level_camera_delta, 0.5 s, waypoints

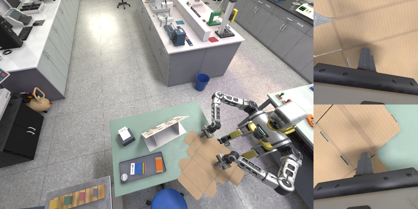R 413 1224 448, -35 93 -12, -32 0 95, 0. L 485 1224 201, -32 94 -11, -31 1 95, 0. Base. Camera 1241, -1 83 55, 100 1 0

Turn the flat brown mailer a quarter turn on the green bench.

R555507521501500498501 L465506510500500500500 B500500500
